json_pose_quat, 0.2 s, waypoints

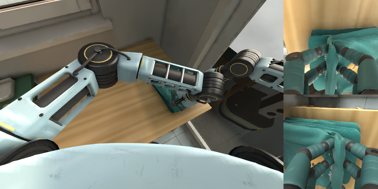R 425 -274 105, 21 18 -96, -83 -49 -28, 2, tips 18 3 127, 19 21 129, -19 20 131, -19 2 129. L 349 -166 99, 26 10 -96, 83 48 28, 1, tips 19 10 128, 19 -7 126, -19 -9 128, -19 11 128. Base. Camera 118 -1 580, 47 2 -88, 3 -100 0
{"right": {"position": [0.425, -0.274, 0.105], "rotation": [0.133, -0.861, 0.489, -0.048], "gripper": 0.002, "thumb": [0.018, 0.003, 0.127], "index": [0.019, 0.021, 0.129], "middle": [-0.019, 0.020, 0.131], "ring": [-0.019, 0.002, 0.129]}, "left": {"position": [0.349, -0.166, 0.099], "rotation": [0.090, 0.496, 0.857, 0.110], "gripper": 0.001, "thumb": [0.019, 0.010, 0.128], "index": [0.019, -0.007, 0.126], "middle": [-0.019, -0.009, 0.128], "ring": [-0.019, 0.011, 0.128]}, "base": [0.000, 0.000, 0.000]}

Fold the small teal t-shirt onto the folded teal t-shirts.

{"right": {"position": [0.422, -0.276, 0.106], "gripper": 0.000, "thumb": [0.018, 0.001, 0.125], "index": [0.019, 0.002, 0.122], "middle": [-0.019, -0.004, 0.119], "ring": [-0.019, 0.012, 0.119]}, "left": {"position": [0.347, -0.167, 0.101], "rotation": [0.090, 0.497, 0.856, 0.110], "gripper": 0.000, "thumb": [0.019, 0.005, 0.125], "index": [0.019, 0.003, 0.121], "middle": [-0.019, 0.004, 0.121], "ring": [-0.019, -0.004, 0.120]}}
